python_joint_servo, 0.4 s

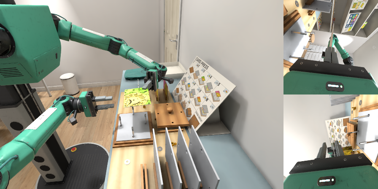R joints 25 49 -87 133 -64 -85 5, 436 -174 1002, 100 1 1, 1 1 -100, 30. L joints 65 14 -90 54 -14 77 -21, 597 -81 1004, -50 -87 -3, -5 0 100, 1. Torso joints 738. Base. Camera 575 -731 1360, 0 86 -51, 100 -5 -7
right.servo_j([0.434, 0.861, -1.519, 2.328, -1.112, -1.485, 0.083])
right.gripper.move(0.030)
left.servo_j([1.142, 0.236, -1.568, 0.939, -0.245, 1.348, -0.367])
left.gripper.move(0.001)
torso.move(0.738)
base.move(0.000, 0.000, 0.000)

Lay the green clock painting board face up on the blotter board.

right.servo_j([0.434, 0.861, -1.520, 2.327, -1.113, -1.484, 0.084])
left.servo_j([1.127, 0.219, -1.566, 0.925, -0.227, 1.352, -0.337])
left.gripper.move(0.000)
